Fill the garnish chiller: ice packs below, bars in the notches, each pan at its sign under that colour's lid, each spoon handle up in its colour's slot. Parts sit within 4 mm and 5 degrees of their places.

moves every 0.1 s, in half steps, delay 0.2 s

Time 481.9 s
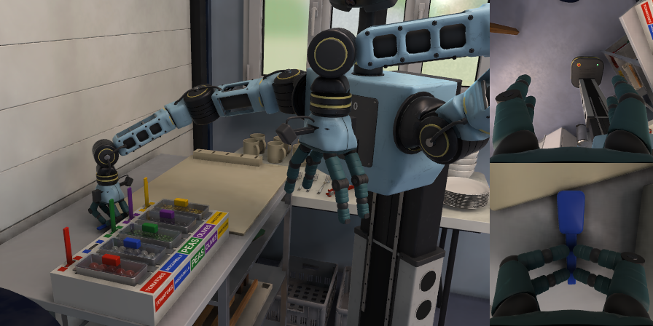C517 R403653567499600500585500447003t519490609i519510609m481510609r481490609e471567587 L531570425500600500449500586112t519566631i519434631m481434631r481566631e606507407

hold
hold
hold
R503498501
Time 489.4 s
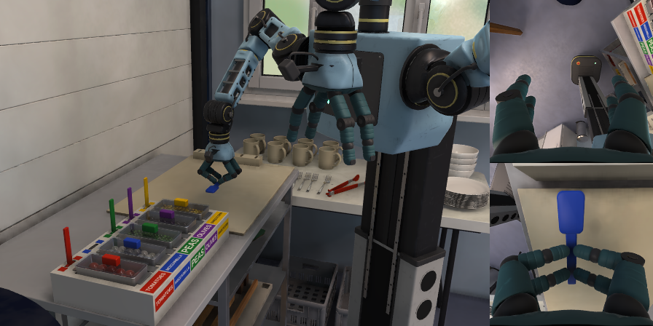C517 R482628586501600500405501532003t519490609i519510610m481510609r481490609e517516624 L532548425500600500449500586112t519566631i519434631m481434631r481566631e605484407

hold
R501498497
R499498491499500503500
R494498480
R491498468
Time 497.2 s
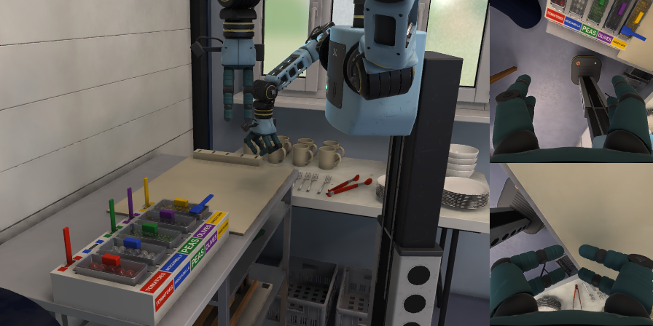C517 R515619631500600500435500576017t519484609i519517609m481517609r481484609e570526668 L497548485500600500499500600112t519566631i519434631m481434631r481566631e552484432

Rt500472521i500530522m500530522r500470522
Rt500461519i500542519m500542519r500457519
Rt500462510i500538511m500538511r500461511
Rt500476502m500523503r500477503
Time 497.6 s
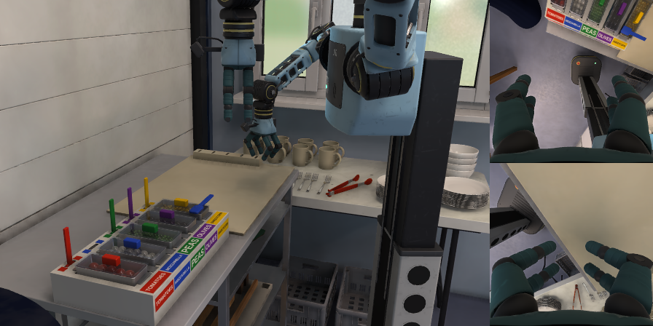C517 R515619631500600500435500576050t519466626i519533625m481533625r481468625e570526668 L497548485500600500499500600112t519566631i519434631m481434631r481566631e552484432

Rt500489499i500513499m500513499r500487499
hold
hold
R502502496498500497500t500511500i500489500m500488500r500512500
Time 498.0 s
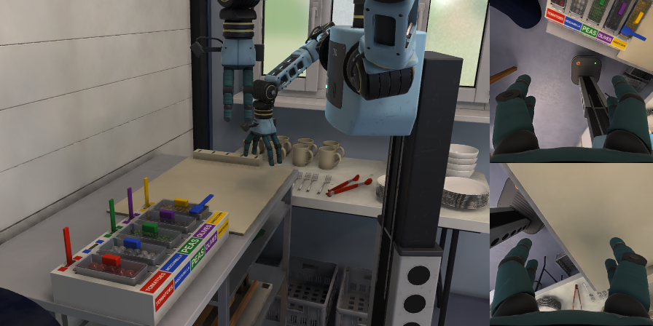C517 R515619631500600500435500576111t518435631i519565631m481564631r481436631e570526668 L497548485500600500499500600112t519566631i519434631m481434631r481566631e552484432

R501506490494500494500m500488500
R501510483489500490500t500511500i500489500m500488500r500512500
R500514474484500487500t500510499i500490499m500490499r500511499
R497516466479500483500t500510500i500490500m500489500r500511500
R497518459475502480500t500511500i500489500m500489500r500512500
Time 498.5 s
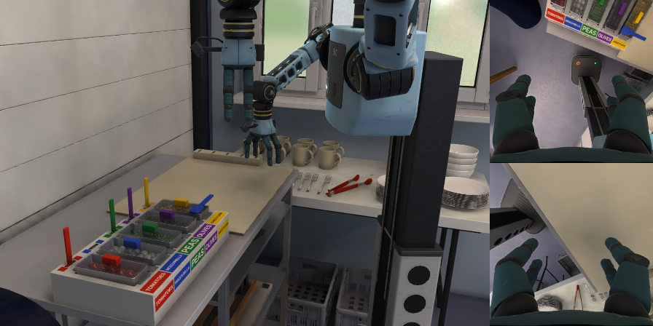C517 R515620630502600498435503576093t519445632i519555632m481555631r481446631e569527668 L497548485500600500499500600112t519566631i519434631m481434631r481566631e552484432

R495518453472502480500t500512500i500489500m500488500r500512500
R495516448471504481500t500511500i500489500m500488500r500512500
R492514443469506482500t500511500i500489500m500488500r500512500
R492514441469506482500t500512500i500489500m500488500r500512500
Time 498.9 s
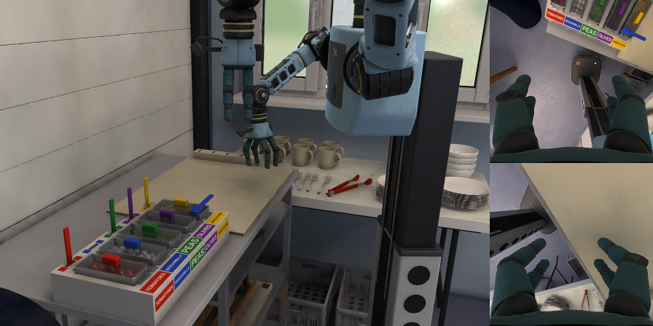C517 R515623624512598485437519575070t519458631i519544631m481543631r481458631e563531668 L497548485500600500499500600112t519566631i519434631m481434631r481566631e552484432

R490512437466508481500t500512500i500488500m500488500r500512500
R488510434465508482500t500513500i500488500m500488500r500512500
R487508432464512485500t500506500i500487500m500488500r500511500
R484506432462512486500t500506500i500492500m500494500r500506500
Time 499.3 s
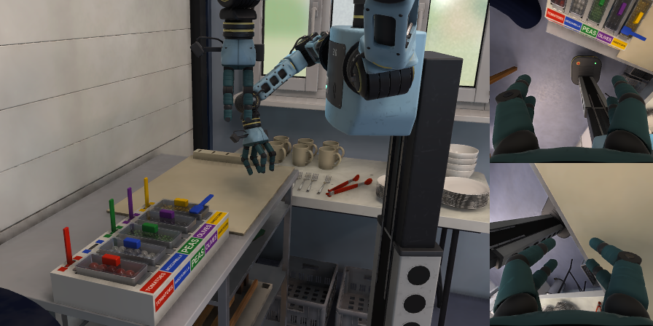C517 R513625614522592469442538572044t519472632i519532632m481530631r481471631e557535668 L497548485500600500499500600112t519566631i519434631m481434631r481566631e552484432

R483504430462514486500t500504500i500494500m500495500r500505500
R481504431461516487500t500504499i500495499m500496499r500504499
R480502429461518487500t500509497i500487496m500486496r500513496
R477502432461520487500t500501500i500498500m500499500r500501500
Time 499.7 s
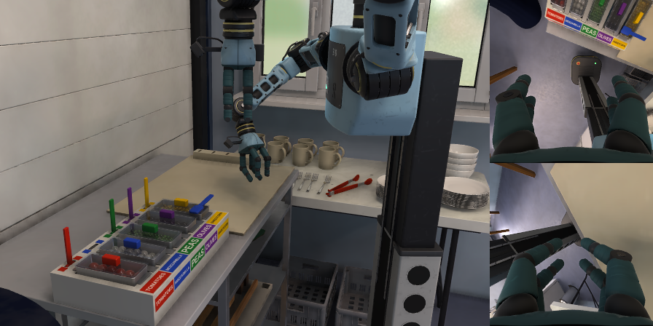C517 R511627603527582449450557566024t519481632i519521632m481520631r481481631e550540666 L497548485500600500499500600112t519566631i519434631m481434631r481566631e552484432

R475500433459522489500
R473498437459522489500t500496501
R471498440459526489500
R468498444459528489500i500501500
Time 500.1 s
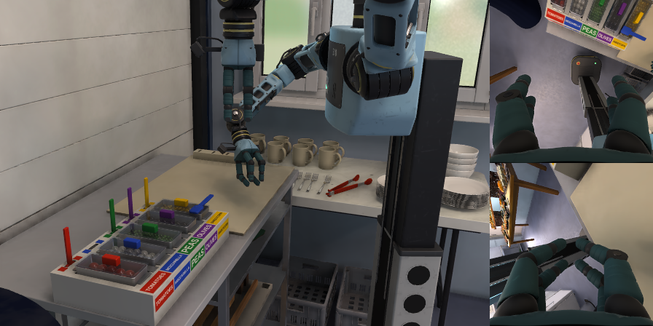C517 R507627592527567431461573556014t519485631i519515631m481515630r481486630e546546664 L497548485500600500499500600112t519566631i519434631m481434631r481566631e552484432

R464500449458530491500r500499500
R463500455460532490500e487540480
R467502464466528491500
R474502474472524494500
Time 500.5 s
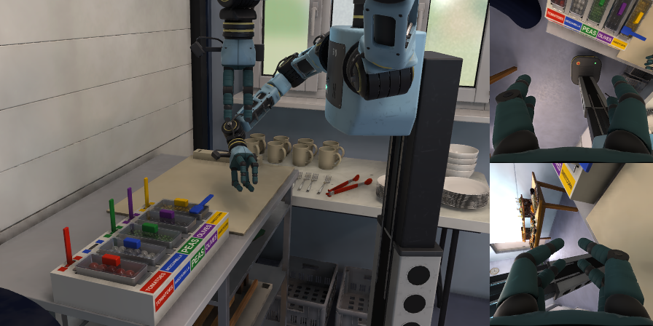C517 R502626582519548414473587542018t519482631i519517631m481517631r481483631e543552661 L497548485500600500499500600112t519566631i519434631m481434631r481566631e552484432

R478502481478522495500
R480502484481520496500
R481504489481520496500
R481504489480520494500
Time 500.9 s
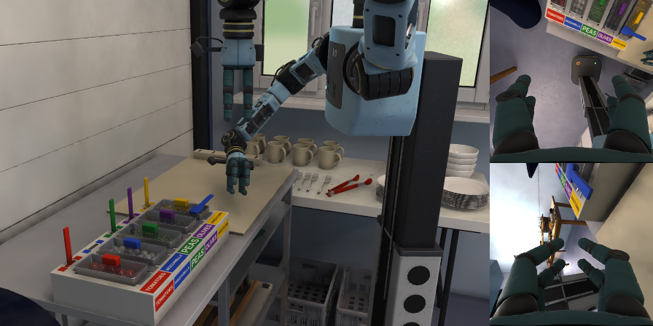C517 R496626577508532405482594530019t519482631i519517631m481518631r481483631e542558658 L497548485500600500499500600112t519566631i519434631m481434631r481566631e552484432

R480506491481522493500
R478506493481522493500
R477508494478526493500
R473512499476532492500
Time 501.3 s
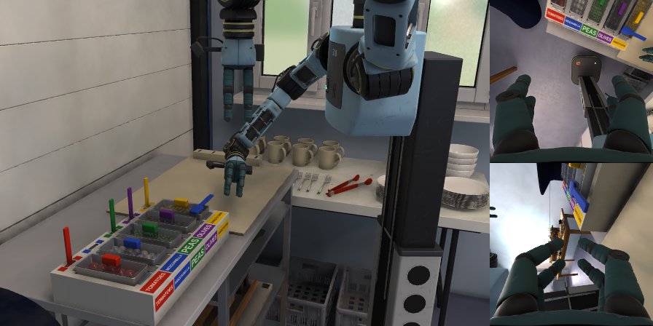C517 R493626576499521402488597521019t519482631i519517631m481518631r481483631e542562656 L497548485500600500499500600112t519566631i519434631m481434631r481566631e552484432

R472516501476534492500
R474518505478534493500
R480516506482528495500
R486514507487522494500
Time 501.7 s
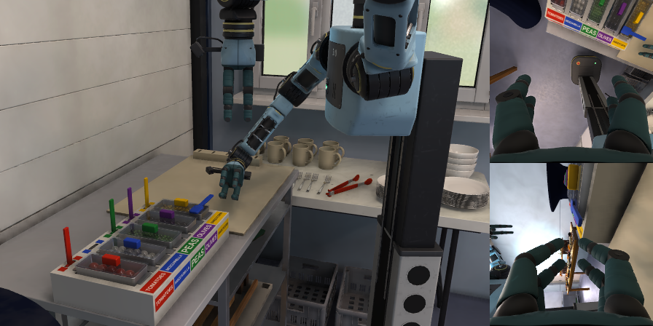C517 R488628575484509402495599510019t519482631i519517631m481518631r481483631e544567653 L497548485500600500499500600112t519566631i519434631m481434631r481566631e552484432

R488510508491518497500
R493508504493512497500
R498504504496508498500
hold
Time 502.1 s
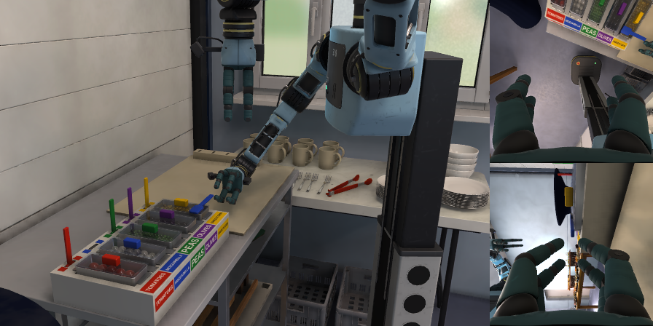C517 R484630576471502404499600502019t519482631i519517631m481518631r481483631e546572650 L497548485500600500499500600112t519566631i519434631m481434631r481566631e552484432

hold
hold
hold
R502500499
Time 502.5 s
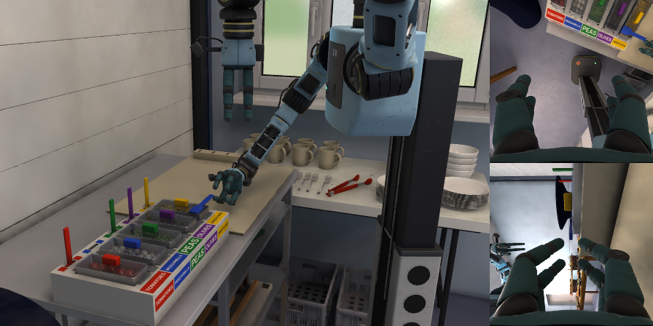C517 R484631577468500405500600500019t519482631i519517631m481518631r481483631e547573650 L497548485500600500499500600112t519566631i519434631m481434631r481566631e552484432

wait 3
R501498497
R501498494
R496498483
R492498474
R489498462
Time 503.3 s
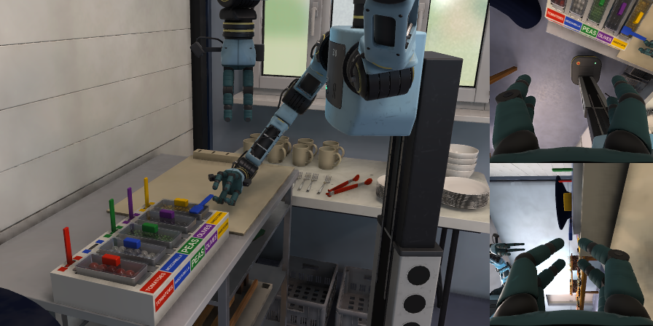C517 R484631576468500405500600500019t519482631i519517631m481518631r481483631e546573650 L497548485500600500499500600112t519566631i519434631m481434631r481566631e552484432

R487498454
R487498454
R487498458
R492500469
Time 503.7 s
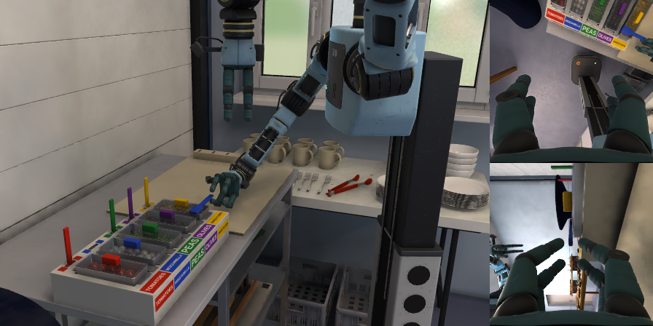C517 R482631570468500405500600500019t519482631i519517631m481518631r481483631e545574648 L497548485500600500499500600112t519566631i519434631m481434631r481566631e552484432

hold
hold
R501498497
R502498499
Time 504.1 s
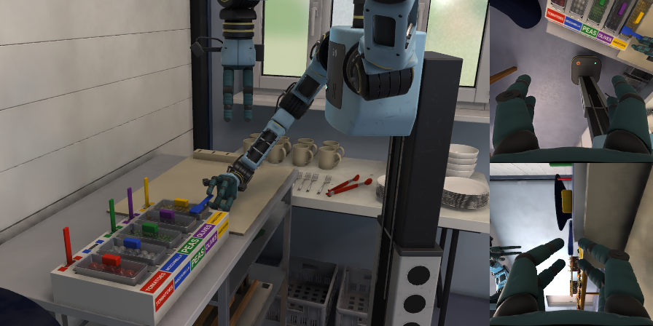C517 R480631566468500405500600500019t519482631i519517631m481518631r481483631e544576646 L497548485500600500499500600112t519566631i519434631m481434631r481566631e552484432

Rt500504500i500495500m500495500r500505500
hold
Rt500504500i500495500m500495500r500505500
Rt500504500i500495500m500495500r500505500
Rt500504500i500495500m500495500r500505500
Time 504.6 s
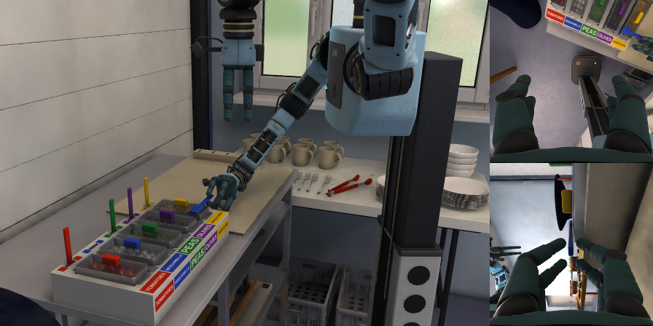C517 R480631565468500405500600500012t519486631i519514631m481514631r481486631e544576645 L497548485500600500499500600112t519566631i519434631m481434631r481566631e552484432

Rt500504500i500495500m500495500r500505500
Rt500504500i500495500m500495500r500505500
Rt500499500i500499500m500495500r500505500
Rt500506497i500489495m500491496r500509496
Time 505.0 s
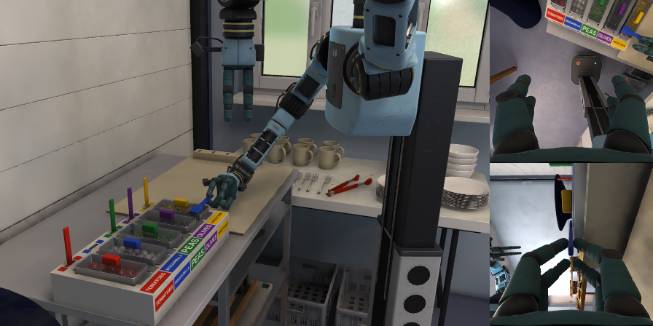C517 R480631565468500405500600500004t519489631i519510631m481509631r481491631e544576645 L497548485500600500499500600112t519566631i519434631m481434631r481566631e552484432

Rt500518490i500472482m500474483r500526483
Rt500529481i500460467m500462467r500538467
Rt500530479i500458463m500460463r500540463
Rt500529480r500539464
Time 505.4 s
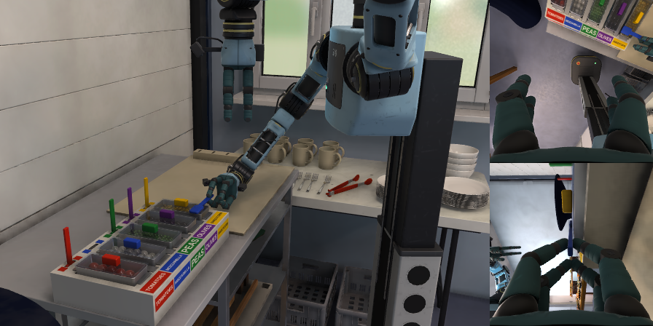C517 R480631565468500405500600500000t519491630i519507630m481505630r481495630e544576645 L497548485500600500499500600112t519566631i519434631m481434631r481566631e552484432

R502496499
R502492499t500528481
R503488501
R503484501e495488508
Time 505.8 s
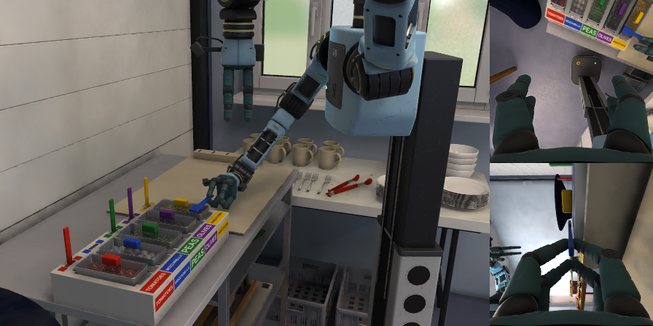C517 R480631565468500405500600500000t519492629i519507630m481505630r481496630e544576646 L497548485500600500499500600112t519566631i519434631m481434631r481566631e552484432

R503482501
R502480499
R500480500
R500480500
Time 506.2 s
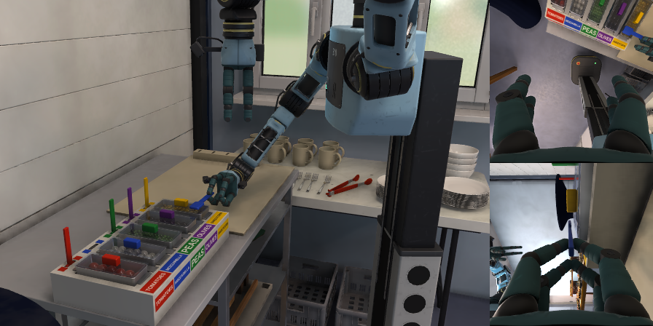C517 R480628565468500405500600500000t519492629i519507630m481505630r481496630e544575647 L497548485500600500499500600112t519566631i519434631m481434631r481566631e552484432

R502482499498500501500
R503488501
hold
hold
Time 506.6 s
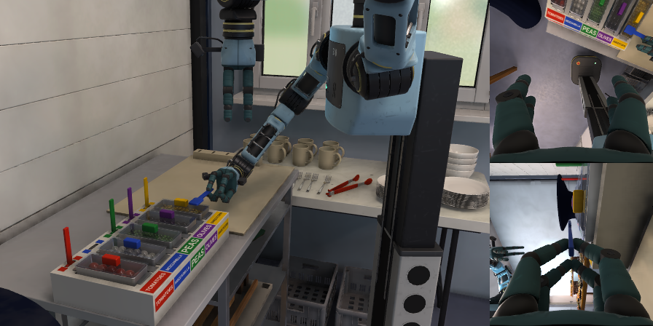C517 R480625565468500405500600500000t519492629i519507630m481505630r481496630e544573648 L497548485500600500499500600112t519566631i519434631m481434631r481566631e552484432

hold
R501498502500498500500
R501496504499496498500
R497494509498492497500
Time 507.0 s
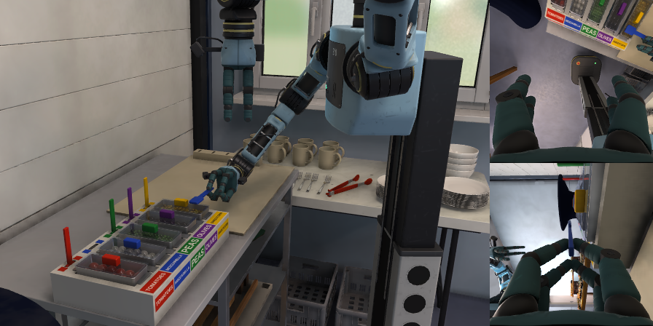C517 R480625566468500405500600500000t519492629i519507630m481505630r481496630e544573649 L497548485500600500499500600112t519566631i519434631m481434631r481566631e552484432

R495492515497488495500
R491488520496480491500
R490486525496472486500
R488482529497464481500
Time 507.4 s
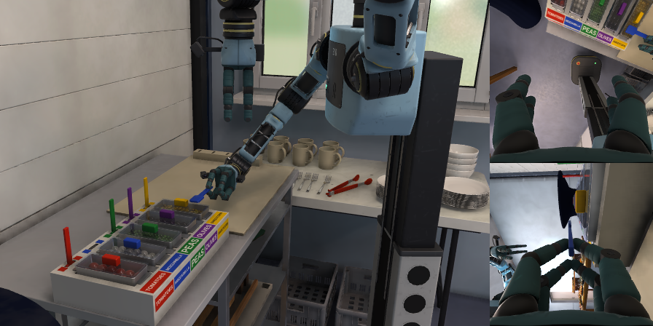C517 R479624567472499404502600499000t519492629i519507630m481505630r481496630e543572649 L497548485500600500499500600112t519566631i519434631m481434631r481566631e552484432

R486480533500460478500
R484476537504458476500
R483476540510458475500
R482474543514458474500
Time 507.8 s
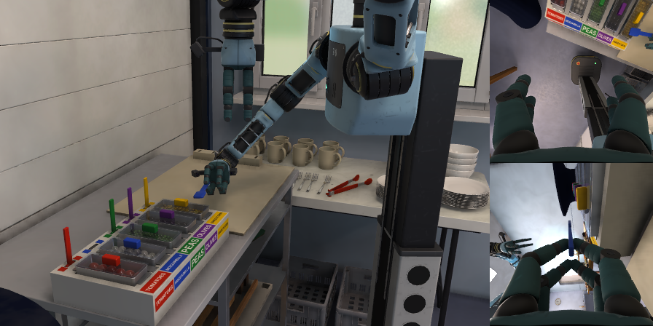C517 R478622572491499400512599498000t519492629i519507630m481505630r481496630e536570647 L497548485500600500499500600112t519566631i519434631m481434631r481566631e552484432

R484472544520460475500
R484472544524462475500
R484470544528466477500
R482472543532470476500
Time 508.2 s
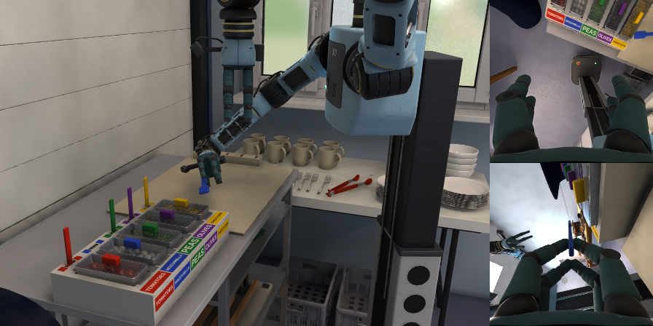C517 R475618579513507401525596510000t519492629i519507630m481505630r481496630e527566643 L497548485500600500499500600112t519566631i519434631m481434631r481566631e552484432

R483472540535472477500
R484474537539476479500
R487474535542478480500t500528482i500459462
R489476531544482483500
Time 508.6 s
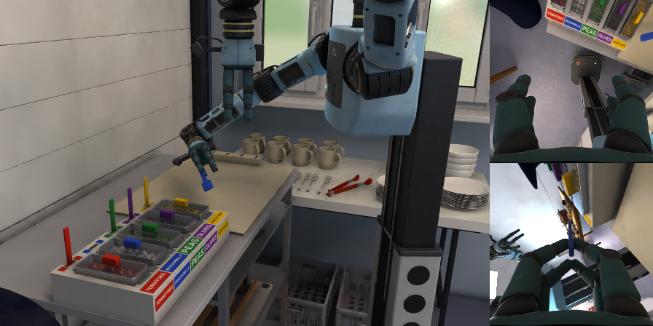C517 R472614585531520407534589531000t519492629i519507630m481505630r481496630e520561640 L497548485500600500499500600112t519566631i519434631m481434631r481566631e552484432

R490478525545486485500
R493482519546490487500
R495486515549492487500e481452500
R498490508551496490500e484450505
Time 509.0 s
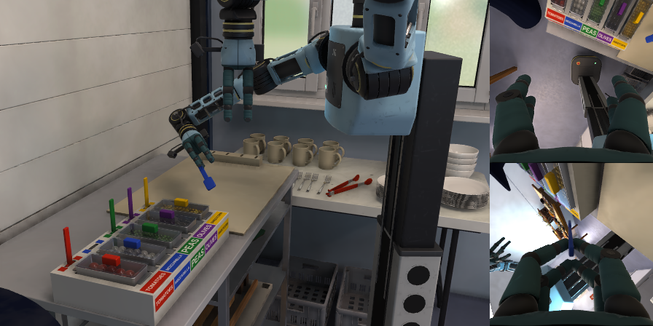C517 R471611591543538418538575554000t519492629i519507630m481505630r481496630e515555639 L497548485500600500499500600112t519566631i519434631m481434631r481566631e552484432

R499492506551500493500
R501494502550504496500
R502494499548508497500
R503494498549510499500
